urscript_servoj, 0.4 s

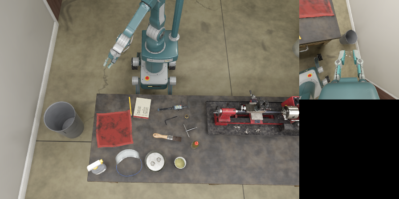R joints 37 -7 120 154 -26 -14, 376 -312 1126, 43 -56 -71, -19 -82 53, 19. Base. Camera 1126 -43 2437, -37 0 -93, -1 100 0
servoj([0.6393, -0.1294, 2.1000, 2.6845, -0.4494, -0.2385])
rq_move(184)
set_base([0.000, 0.000, 0.0000])

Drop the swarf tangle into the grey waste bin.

rq_move(220)
set_base([-0.011, -0.122, -0.0031])
